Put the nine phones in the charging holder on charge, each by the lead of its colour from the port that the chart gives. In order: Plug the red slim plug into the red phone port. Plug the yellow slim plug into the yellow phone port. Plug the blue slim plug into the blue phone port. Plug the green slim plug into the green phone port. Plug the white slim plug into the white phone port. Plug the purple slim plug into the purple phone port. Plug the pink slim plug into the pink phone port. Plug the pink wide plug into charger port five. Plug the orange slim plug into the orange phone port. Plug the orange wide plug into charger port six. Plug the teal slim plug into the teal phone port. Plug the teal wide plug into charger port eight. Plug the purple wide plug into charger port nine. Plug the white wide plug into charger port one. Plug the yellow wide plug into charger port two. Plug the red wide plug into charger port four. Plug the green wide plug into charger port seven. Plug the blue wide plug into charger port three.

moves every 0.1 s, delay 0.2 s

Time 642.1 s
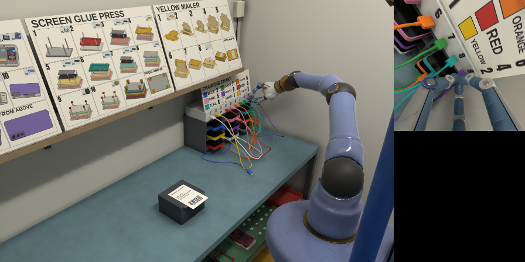C526 R569643628438556555537458583002t500490646i505503643m490505646e621597514

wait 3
Rt500507497i498499499m508496496
Ri497498498m509496496
Rt500508496i496498497m510495495
Rt500505498i499500500m507497497
hold
hold
R493500502
Rt500506497i498499498m508497496
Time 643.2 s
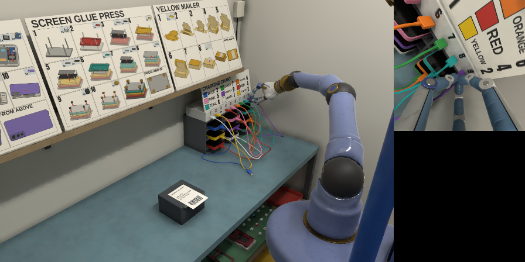C526 R569643628438556555536458583002t500490646i505503643m490505646e621597514

R493500503t500507497i497498498m509496496
Rt500508496m510496495
Ri496497498m511495495
hold
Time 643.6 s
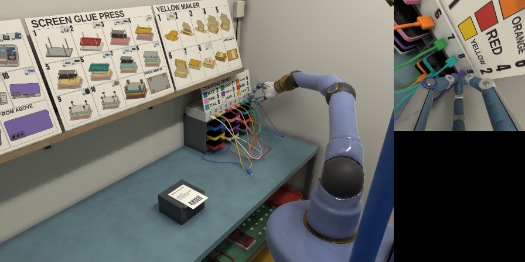C526 R569642628438556555536458583001t500490646i504502643m489504646e621597514

Rt500506497i499499499m508497496
R496500501t500505498i501500500m507498497
R499500499
Rt500502499i503501501m504499498
R499500500t500496500i507504503m498502500
Rt500492501i510505503m495503501
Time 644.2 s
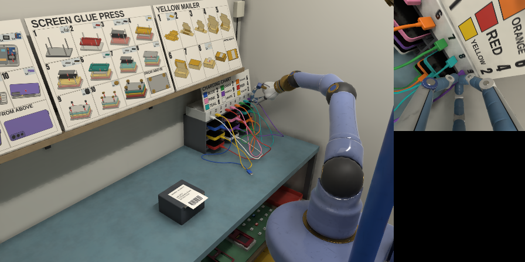C526 R569642628438556555536458583003t500490646i505503643m490505646e622596513

Rt500492501i509505502m495504501
Ri505503501m495504501
Rm498502501
Rm499500500
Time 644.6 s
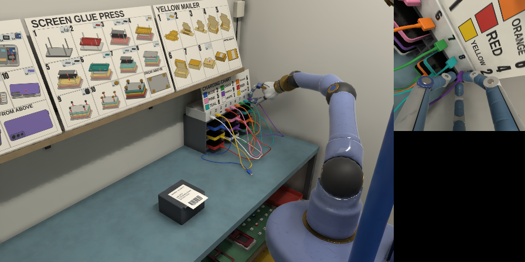C526 R569642628438556555536458583019t500482647i515509646m485509647e622596513

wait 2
R501500499
R503500497
R505499496
R506499495
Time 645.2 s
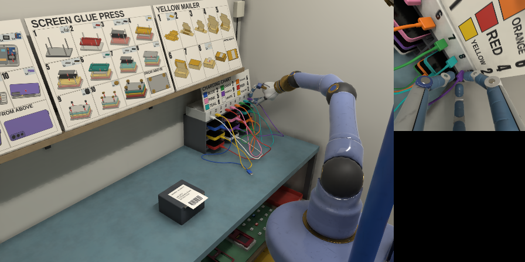C526 R569643628438556555536458583020t500482647i515509646m484509647e623596513

R506500494
hold
hold
hold
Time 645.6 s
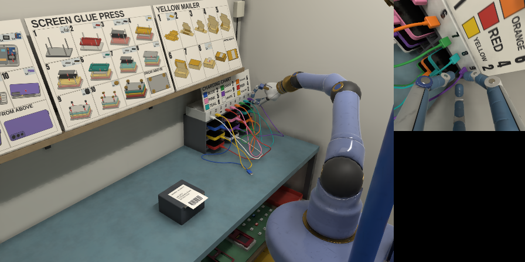C526 R572643625438556555537458583020t500482647i515509646m484509647e625594511

hold
hold
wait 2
R501492499t500502499i499499499m502499499
R500486497t500506498i494497497m507496497e502494496
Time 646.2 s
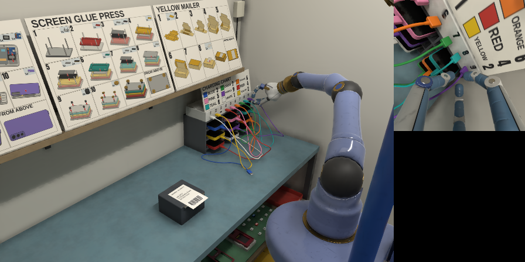C526 R572643625438556555536458583020t500482647i515509646m484509647e625594511

R494486491499500499500t500501499i499499499m502499499e502488493
R487490485t500504499i495497498m505497498
R482495481499500499500t500499501i502501502m498501502
R481498480499500499500t500501500i499500500m501500500
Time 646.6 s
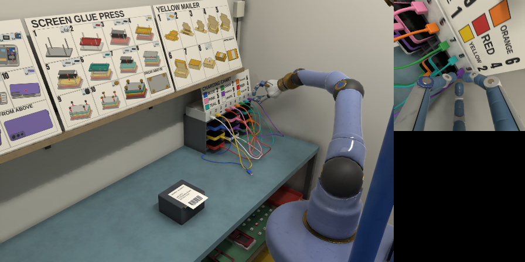C526 R570637623438556555536459583013t500485645i512507645m488507645e626589508

R480499480499500499500t500498501i503502502m497502502
R480500480499500499500
R480500480498500498500m498501501
R481501481
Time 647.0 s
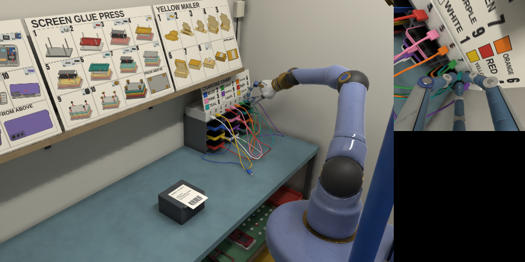C526 R561637614439558555536459584014t500485646i513508646m487507646e625581504

R483506484499499499500
R486511489t500502500i498499500m502499500
R491512496t500504500i496498500m504498500
R496511500t500504500
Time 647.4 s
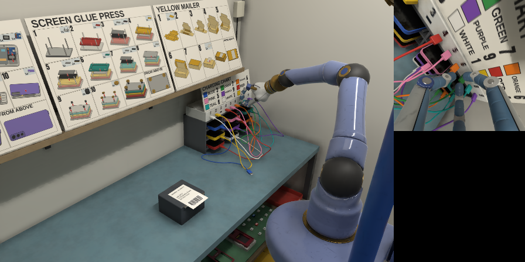C526 R553639607440560554535459584016t500484646i514508646m486508647e622577502

R499507501t500501500i498498499m503498499
R499502501t500505498i493496496m507496496
R498500502t500501499i499499499m502499499
R498500502t500504498i495497498m505497497
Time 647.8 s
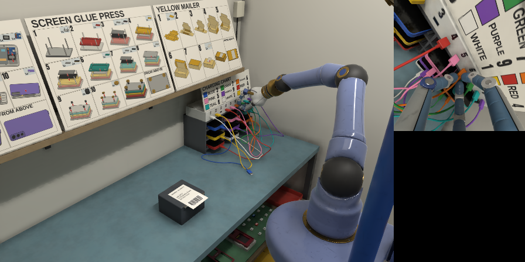C526 R551643606440560553535460585008t500488646i510506646m490506646e622578503

R497500502t500507497i492495496m510495495
R496500502t500509495i490494494m511493493
R495500502t500505498i496498498m506497497
R494500503t500503499i498499499m505498498
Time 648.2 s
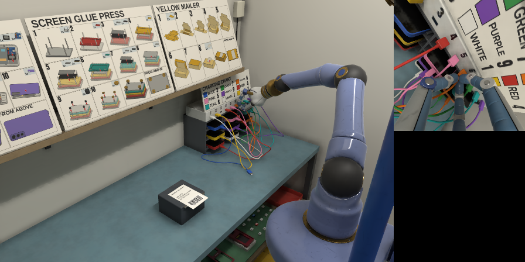C526 R551642607440560553535460585002t500490645i506503644m492504645e621579503

R493500503
R493501503
hold
Rt500505498i498499499m508497497
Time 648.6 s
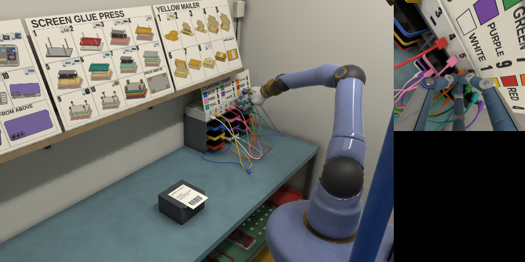C526 R551642608440560553535460585003t500489646i505503644m490504645e620579504

R494500502t500504498m507498497
hold
hold
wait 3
R493500503
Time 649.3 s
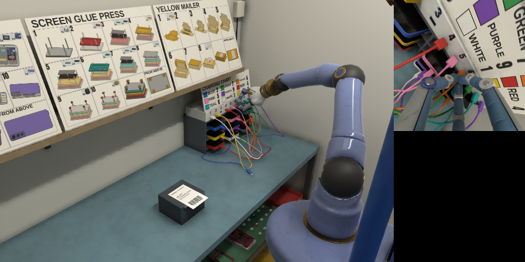C526 R550642608441560553535460585003t500489645i505503643m490504646e620579504

hold
R494500503
Rt500505498i497499499m509497496
Ri496498498m510496495
Rt500507497i495497497m511496494
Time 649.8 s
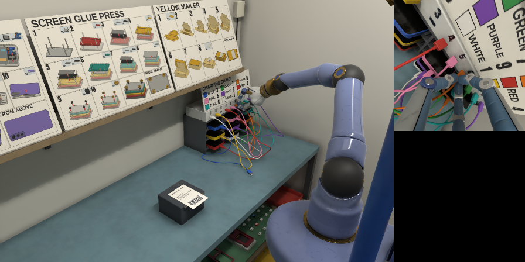C526 R550642608440560553535460585002t500489645i505503643m489504646e620579504

Ri494497497m512495494
R497500501t500505498i497498498m509497496
R499500500t500504498i498499499m508498496
R499500500t500501499i501500500m505499497
R499500500t500496501i506503502m499502500
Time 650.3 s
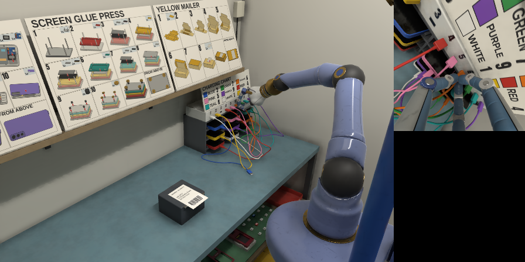C526 R550642608440560553535460585002t500490645i505503644m490504646e620579504

Rt500492502i510505503m495504501
Rt500492502i509505503m494504501
Rm494505501
hold
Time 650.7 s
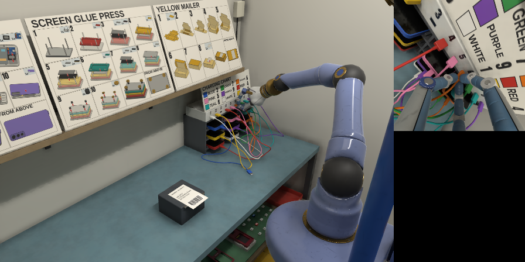C526 R550642607440560553535460585013t500485646i512507646m487506646e620579504

Rm497503501
hold
hold
R502500499t500501500
R504500497m498501501
